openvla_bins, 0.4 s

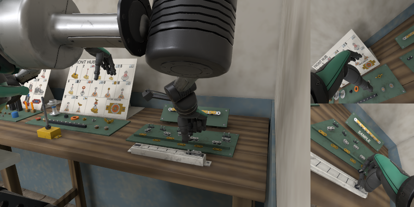R 104 118 746, 7 96 28, 40 -28 87, 3, tips 17 34 106, 18 58 108, 7 45 63, -10 43 56, -22 42 51. L -209 -120 995, 6 96 28, -43 27 -86, 96, tips 15 12 123, 21 -106 124, 4 -106 125, -13 -107 122, -28 -104 102. Base. Camera 370, -6 -96 -28

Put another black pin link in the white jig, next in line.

112 138 108 128 132 130 0 128 128 128 128 128 128 128 128 128 128 128 128 128 128 128 128 128 128 128 128 128 255 128 128 128 128 128 128 128 128 128 128 128 128 128 128 128 128 128 128
